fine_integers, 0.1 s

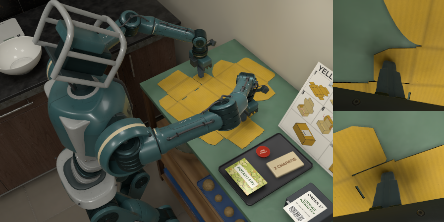R 579 -117 15, 0 0 -100, 0 -100 0, 0. L 589 198 15, 0 0 -100, 0 -100 0, 0. Base. Camera -128 -897 1243, 29 60 -74, 85 -52 -10
57865,-11720,1501,31402,-65,-44,0,58854,19801,1498,31386,-51,6,0,0,0,0

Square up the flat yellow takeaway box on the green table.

56327,-11928,1101,31382,-29,-208,0,59938,19453,1198,31364,-36,24,92,-12,-21,-2
